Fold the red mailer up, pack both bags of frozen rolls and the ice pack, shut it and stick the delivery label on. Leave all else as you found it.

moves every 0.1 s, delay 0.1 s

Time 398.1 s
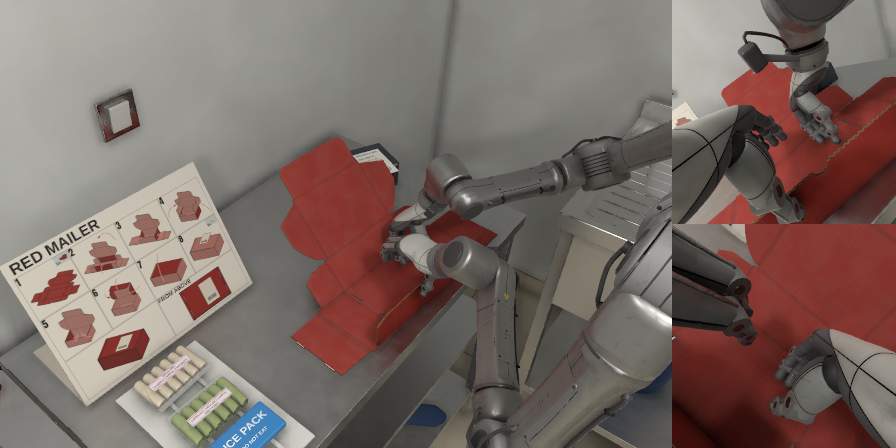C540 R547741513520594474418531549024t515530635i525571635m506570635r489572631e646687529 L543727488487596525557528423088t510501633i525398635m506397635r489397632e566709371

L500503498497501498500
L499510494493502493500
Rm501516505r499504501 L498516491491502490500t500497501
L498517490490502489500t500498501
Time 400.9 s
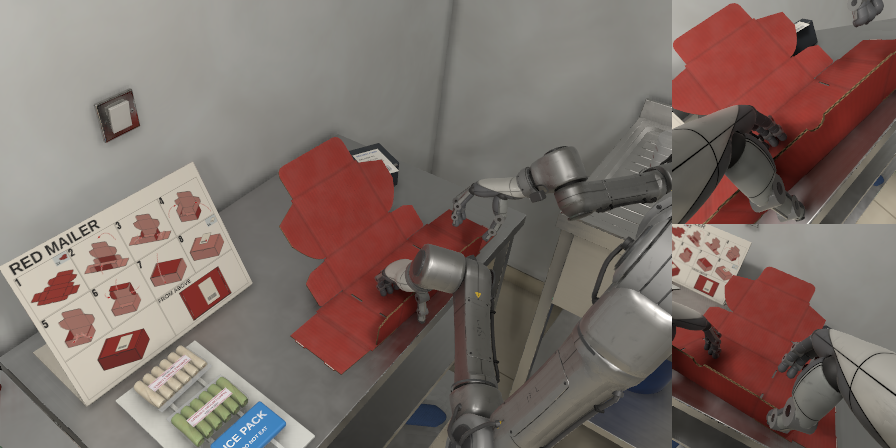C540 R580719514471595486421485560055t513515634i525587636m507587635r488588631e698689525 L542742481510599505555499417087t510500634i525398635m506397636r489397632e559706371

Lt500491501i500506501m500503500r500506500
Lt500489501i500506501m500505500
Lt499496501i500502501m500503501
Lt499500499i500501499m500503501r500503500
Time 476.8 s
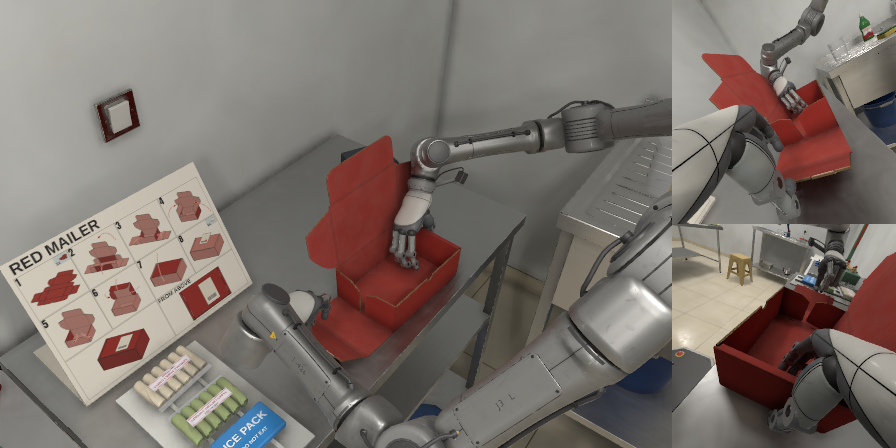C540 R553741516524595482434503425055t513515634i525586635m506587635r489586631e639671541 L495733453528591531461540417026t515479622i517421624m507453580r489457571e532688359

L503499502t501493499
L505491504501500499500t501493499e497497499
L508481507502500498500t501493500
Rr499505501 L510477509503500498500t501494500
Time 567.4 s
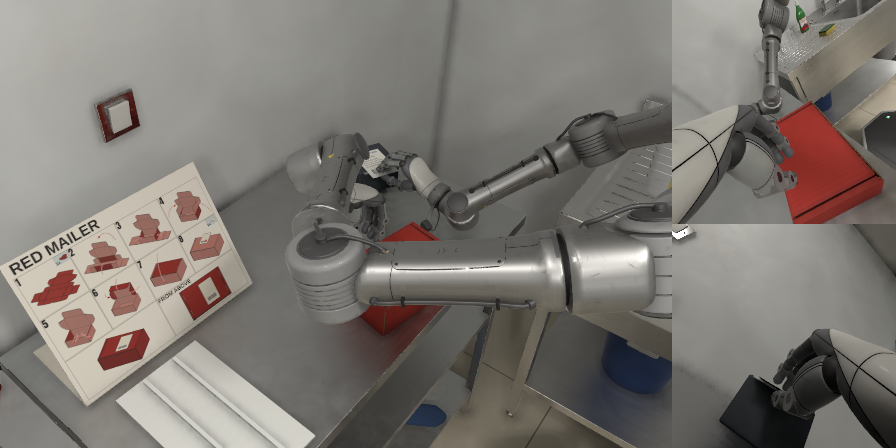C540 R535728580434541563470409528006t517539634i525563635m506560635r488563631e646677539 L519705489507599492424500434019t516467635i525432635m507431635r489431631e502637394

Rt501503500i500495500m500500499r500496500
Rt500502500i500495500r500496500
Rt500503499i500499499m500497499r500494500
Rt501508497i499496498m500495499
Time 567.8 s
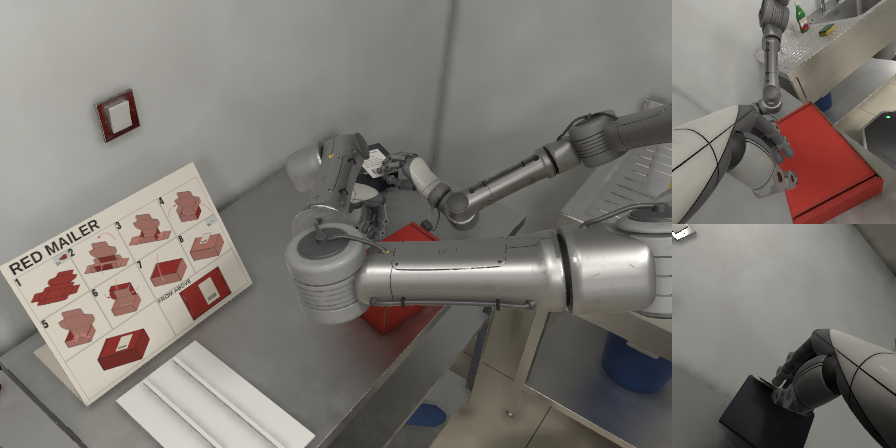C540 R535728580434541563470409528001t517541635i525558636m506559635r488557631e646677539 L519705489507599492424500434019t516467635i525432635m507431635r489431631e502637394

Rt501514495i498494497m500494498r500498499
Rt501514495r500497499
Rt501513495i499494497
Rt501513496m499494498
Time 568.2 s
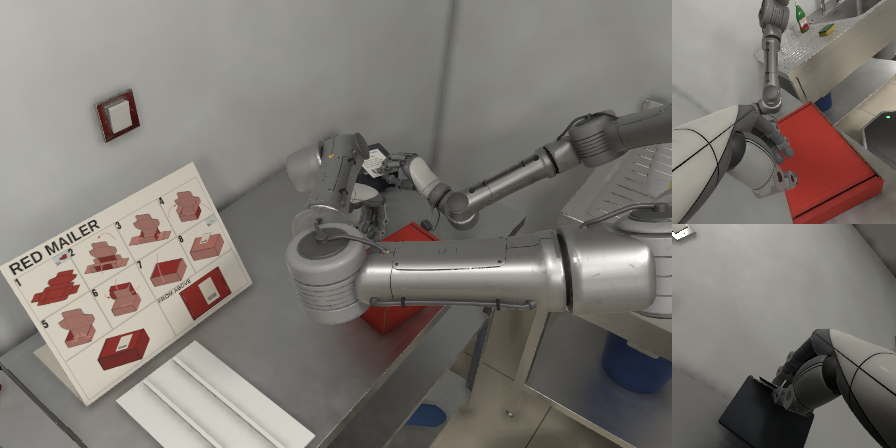C540 R535728580434541563470409528000t517542634i524557635m507558635r488556632e646677539 L519705489507599492424500434019t516467635i525432635m507431635r489431631e502637394

Rt501512496i499494498
Rt501512496r501497498
Rt501512495m500494497r501496498
R501499499t500512496i499495498r500497499
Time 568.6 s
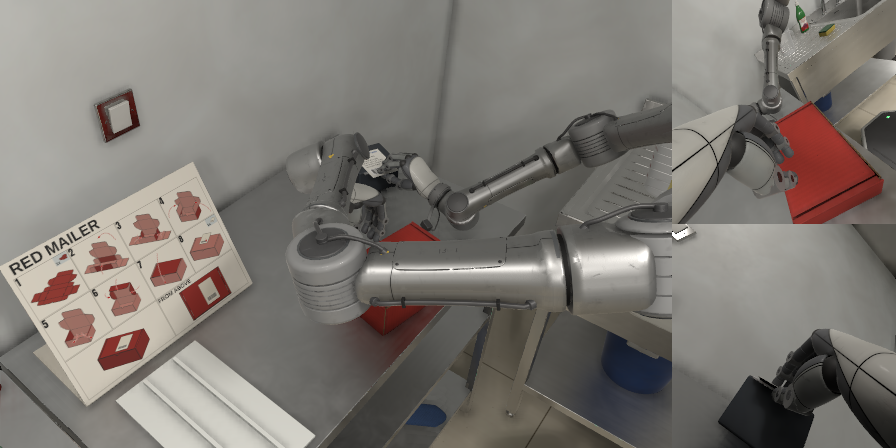C540 R535728580434541563470409528000t517543634i524557635m506557636r488555632e646677539 L519705489507599492424500434019t516467635i525432635m507431635r489431631e502637394

R501493499t500512496
R501486499t500512496
R501482499t500512496i499494498
R501479498t500511496
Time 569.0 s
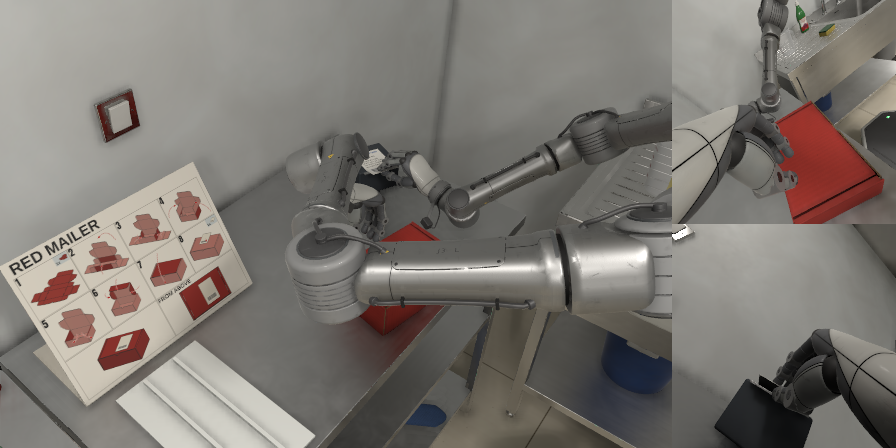C540 R535725580434541563470409528000t518544634i524557635m506556635r488553631e648675541 L519705489507599492424500434019t516467635i525432635m507431635r489431631e502637394

R503468497t500510496e507484514
R504458494t500510496r500499500e511479518
R505457486500499500500t500511496e512480516
R504463477500498500500t500511496e510484511
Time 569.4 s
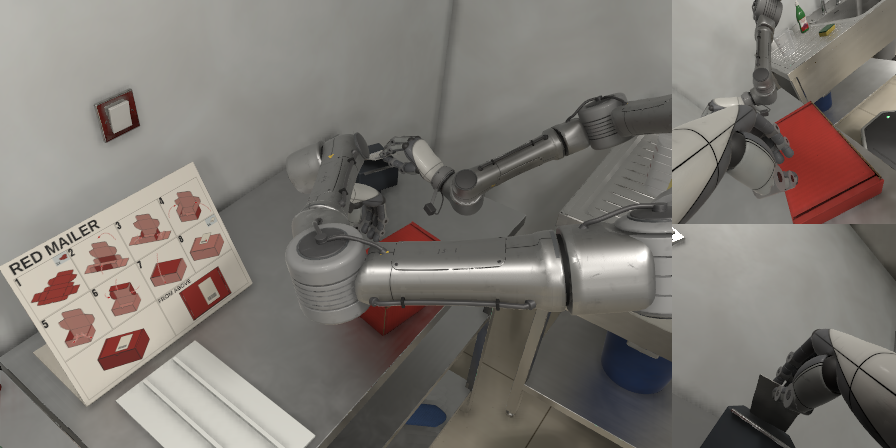C540 R536712579434541563470409528000t518544633i524557635m506556635r488552631e653669547 L519705489507599492424500434019t516467635i525432635m507431635r489431631e502637394

R503475466501497501500t499511496r500499500e505493505
R502488457501496501500t499511496
R502496453500496500500t499510496m500495498
R501498452500496500500t499510496r500499500
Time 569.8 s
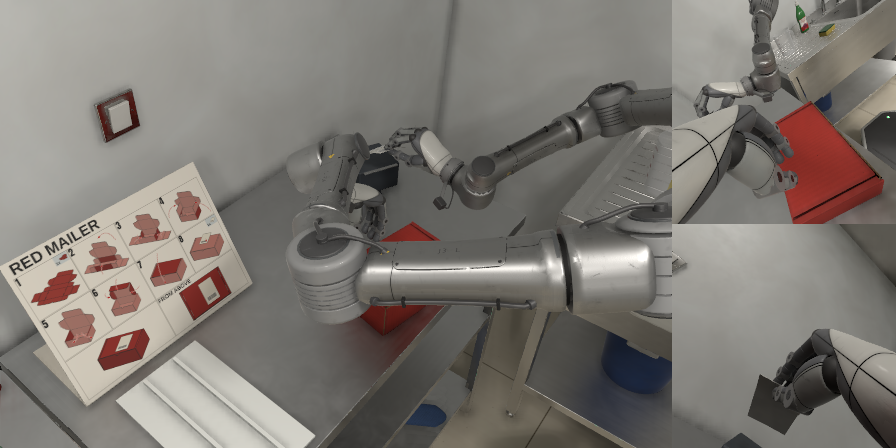C540 R537702565431541560469409527000t518544633i524557635m506556635r488551631e657665550 L519705489507599492424500434019t516467635i525432635m507431635r489431631e502637394

R501499453500495500500t499510496
R502499453500495501500t499511496i499495498
R502499453500496501500t499511496e492511491
R502499453500496500500t499511496
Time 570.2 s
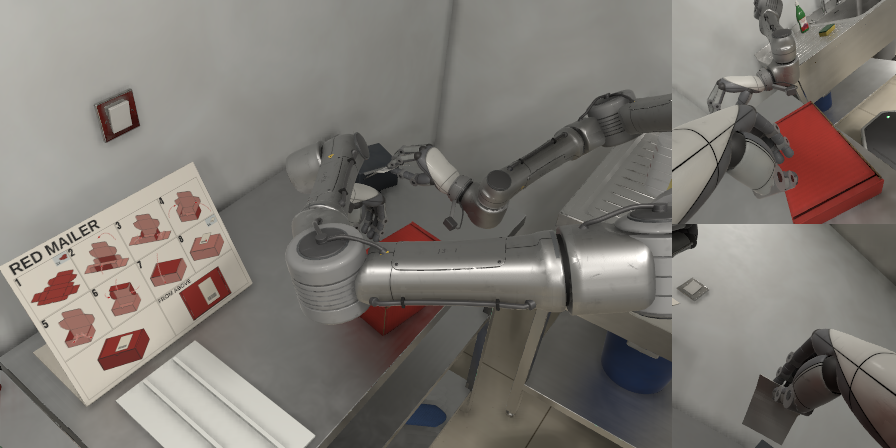C540 R537701547428541556468409525000t517544633i524556635m507555635r488550631e657670547 L519705489507599492424500434019t516467635i525432635m507431635r489431631e502637394

R501499452500495500500t499511496
R501499453500495500500t499511496
R501499453500496500500t499511496
R502498453500496501500t499511496e488513487
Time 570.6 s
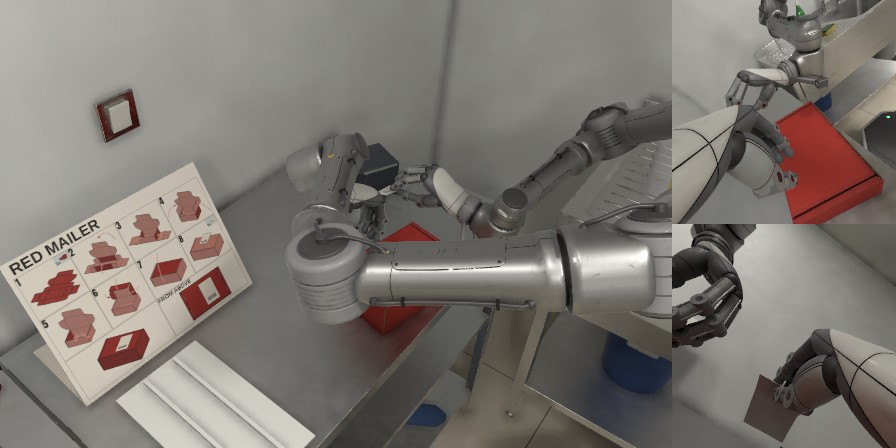C540 R538701527425541552466409523000t517544633i524556635m507555635r488550631e654675542 L519705489507599492424500434019t516467635i525432635m507431635r489431631e502637394

R502499453501495501500t499511496e487512487
R502499457501496500500t499511496
R501499473500497500500t498511496
R501499490t498511496m499495497
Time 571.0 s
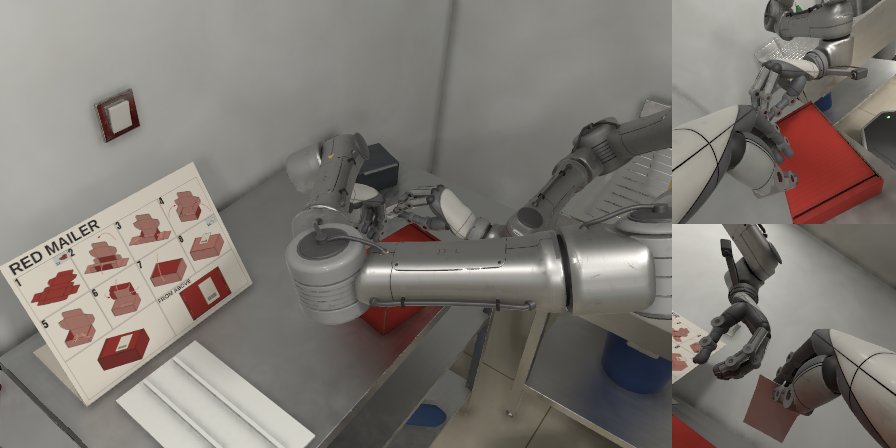C540 R538701505422541547465409520000t517544633i524556635m507555635r488550631e649681536 L519705489507599492424500434019t516467635i525432635m507431635r489431631e502637394

Rt498511496
Rt498510496
Rt498510497
Rt498510497
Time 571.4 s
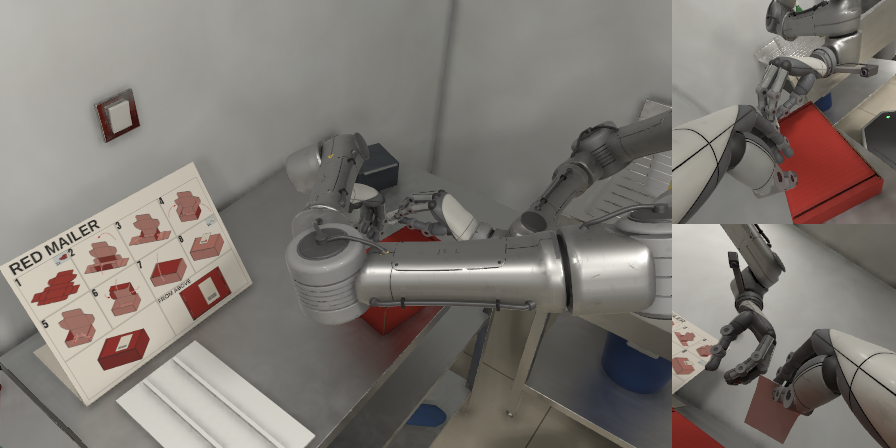C540 R538701502421541546465409520000t517544633i524557635m506555635r488550631e649682535 L519705489507599492424500434019t516467635i525432635m507431635r489431631e502637394

R501499500t498511496
Rt498511496
Rt498510496
Rt498510496
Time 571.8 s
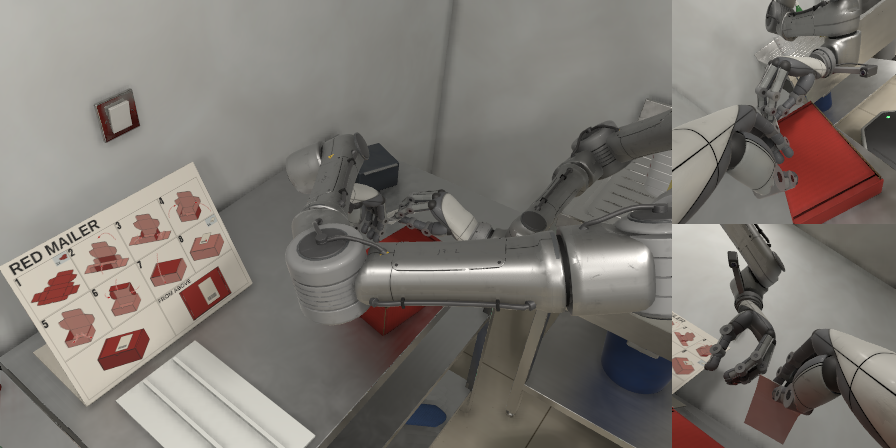C540 R538701502421541546465409520000t517544634i524557635m506555635r488550631e649682536 L519705489507599492424500434019t516467635i525432635m507431635r489431631e502637394

Rt497510496
Rt497510496
R505503495499500501500t497510496
R513509487498499502500t497510496
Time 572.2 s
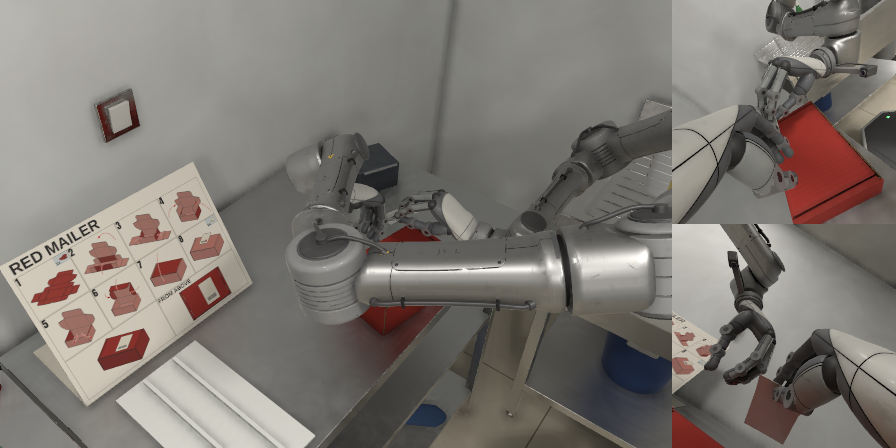C540 R538701502421541546465409520000t517544633i524557635m506555635r488550631e649682536 L519705489507599492424500434019t516467635i525432635m507431635r489431631e502637394

R517514482498498503500t497510497
R518518482499498502500t497510497
R514518485499499500500t497510496i499496498
R509515489498499499500t497510496e502506493
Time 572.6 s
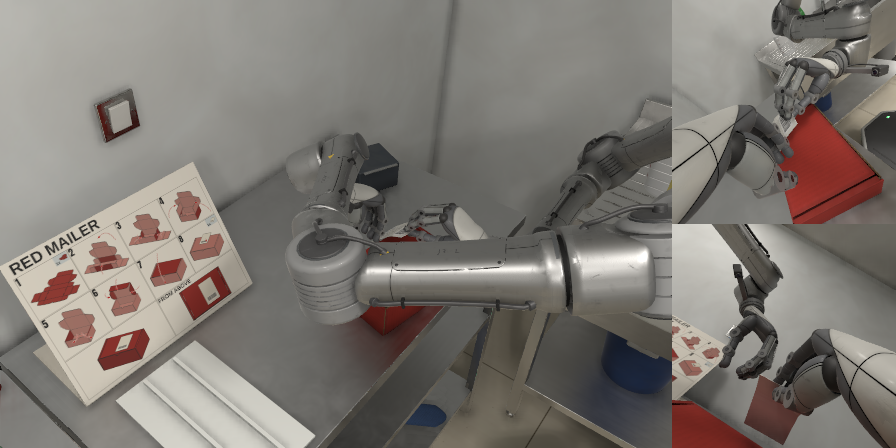C540 R544707496419539543467408522000t517544634i524557635m506555635r488550631e653687532 L519705489507599492424500434019t516467635i525432635m507431635r489431631e502637394

R506513492496500497500t497510496e500502496 L509503505
R505513494495500496500t496510497e501502498 L523508515
R505513496494500495500t496510497 L534512523
R505513497493499494500t496510497 L537512525e510510527
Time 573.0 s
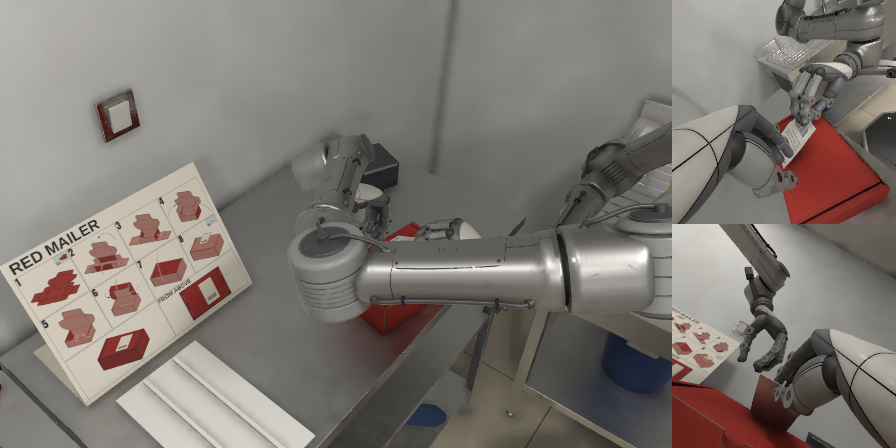C540 R547713492420545540464411526000t518544633i524557635m506555635r488550631e654689529 L523707492508599492425501434019t516467635i525432635m507432635r489431631e503638397

R505510497495499495500t496510496i500495498 L529509519e508506522
R503504498498500498500t496510496 L515504508
R501500498t496510496
Rt496510496 L500499498
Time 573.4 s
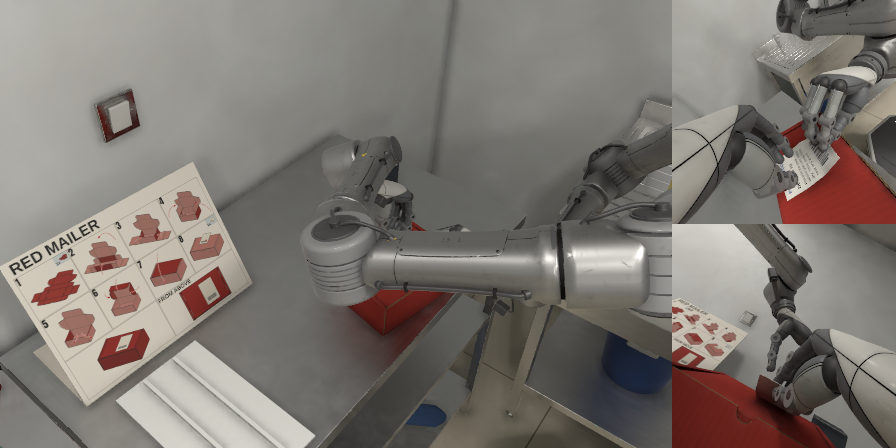C540 R548718491423552536458415532000t518544633i525557635m506555635r488550631e655690529 L535711500507599492424500435019t516467635i525432635m507431635r489431631e506641405

Rt496510496
Rt495510496
Rt495510497
Rt495510497 L502498500
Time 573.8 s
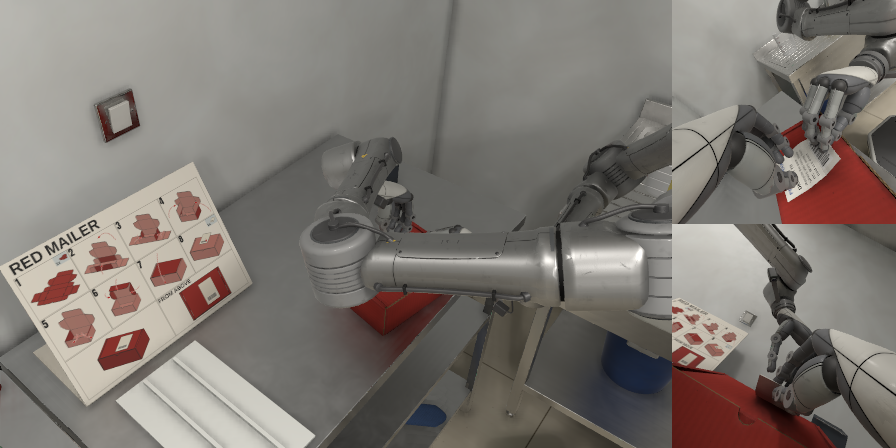C540 R548718491423552537458415532000t518544633i525557635m506555635r488550631e655690529 L534711500507599492424500434019t516467635i525432635m507431635r489431631e506641405

Rt495510497
Rt495510496
Rt495510496m500494497
Rt495510496
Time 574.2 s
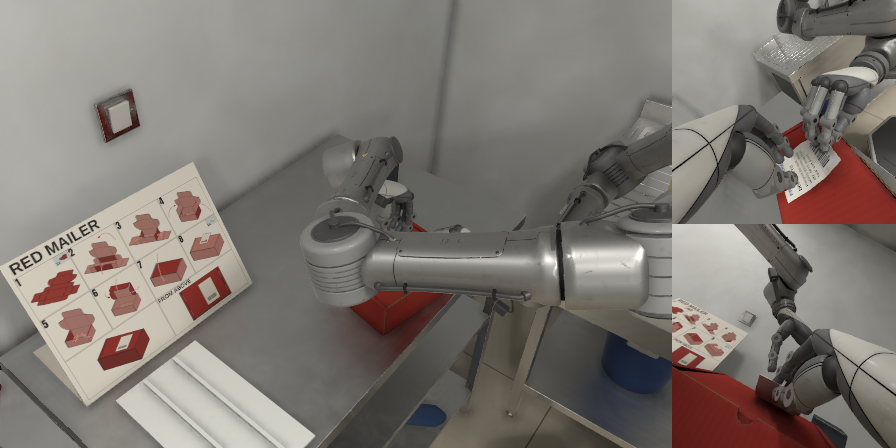C540 R548718491423552537458415532000t517544634i525557635m506555635r488550631e655690529 L535711500507599492424500434019t516467635i525432635m507431635r489431631e506641405

Rt495510496 L502501500
Rt495510496 L506508503
Rt495510496 L511517505
Rt495510496 L510522504
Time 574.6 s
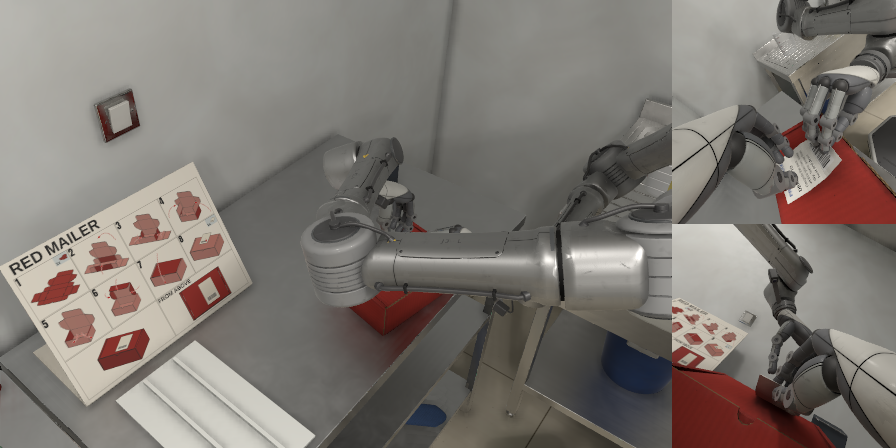C540 R548718491423552537458415532000t517544633i525557635m506555635r488550631e655690529 L536712501508599492424500435019t516467635i525432635m507431635r489431631e507642406

Rt495510497i499496499 L507523501
Rt495510497 L503521499
Rt495510496 L502515498
Rt495511496i499495498 L501508498
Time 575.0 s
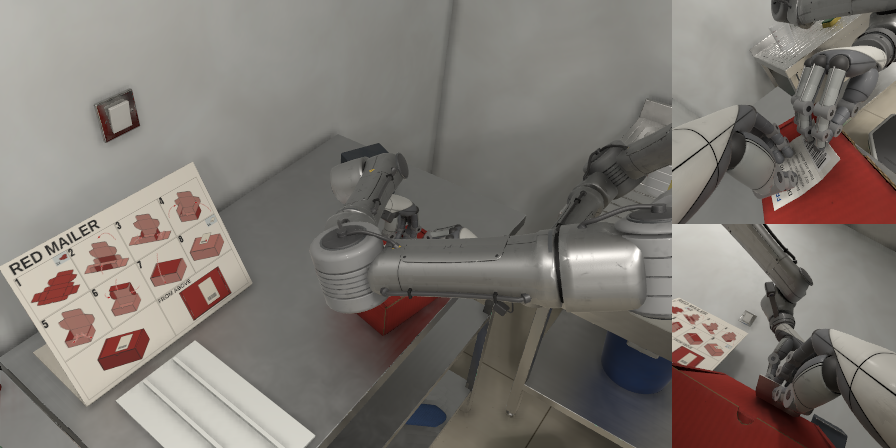C540 R548718491423552537458415532000t517543634i525557635m506554634r488550631e655690529 L538722502508599492424500435019t516467635i525432635m507431635r489431631e510648408

Rt495512496m500496498 L500506498500500501500
Rt495512495
Rt495512495 Li500498501
Rt496509497i499496499m500497499
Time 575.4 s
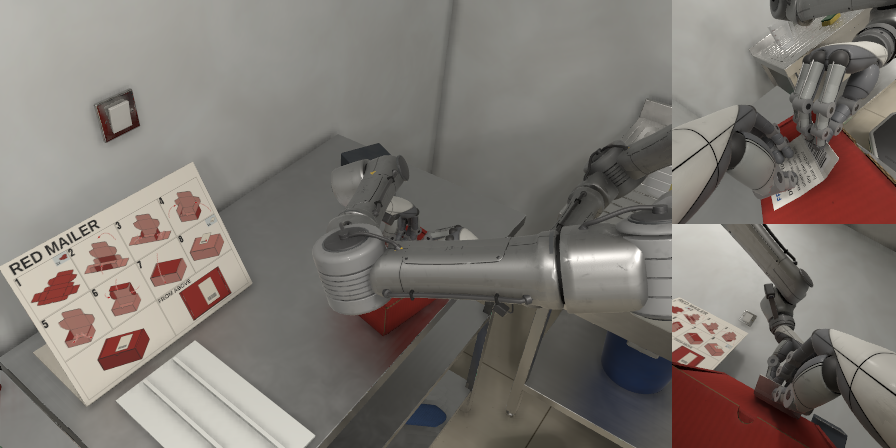C540 R548718491423552537458415532000t517543634i525557635m506554634r488550631e655690529 L539723502507599492424500435019t516467635i525433635m507432635r489431631e510649408

Rt499503500i500499500m500499500
Rt500500501i500501500m500501500
Rt500500499r500501500 Lt500500499i500497501
Rt500500499i500501500m500502500r500502500 Lm499500501
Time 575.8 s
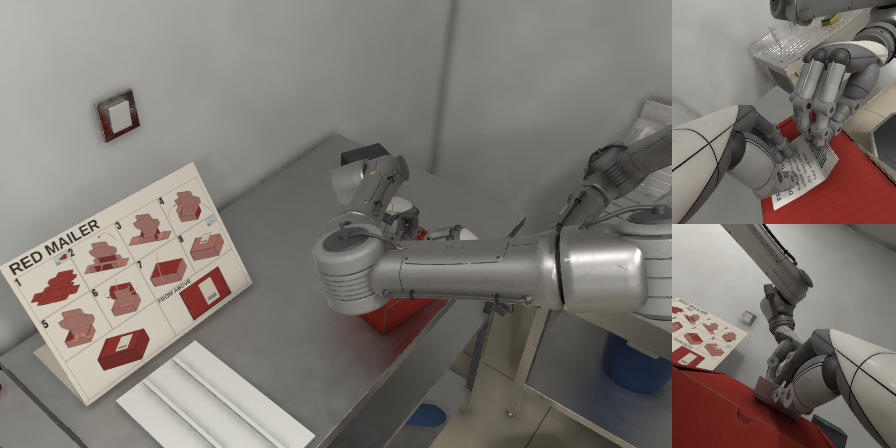C540 R548718491423552537458415532000t517541635i525557635m506554635r488550631e655690529 L539723502507599492424500435019t516467634i525433635m507432635r489431631e510649408

Rt500500499i500502500m500502500r500502500
Rt500499499i500504500m500503500r500504500 Li500498501m500498502
Rt499495499i500507500m500509500r500509500 Lt500495500i500501500m500499501
Rt499494499i500507500m500511500r500512500 Lt501491498i500504499m500501500
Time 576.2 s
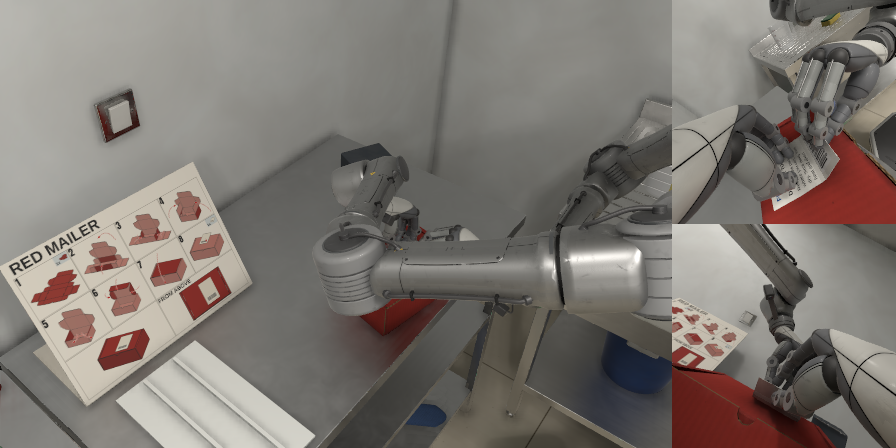C540 R548718491423552537458415532004t516538634i525560635m506556634r488553631e655690529 L539723502507599493424501435018t516467634i524433635m506432634r489431631e510649408

Rt499495500m500508501r500512501 Lt501489497i500506498m500502500
Rt499496500i500503501m500504501r500508501 Lt500494499i500503499
Lt499500500i500499500m500500501
Rt500499500i500501500 Lt499504501i500497501
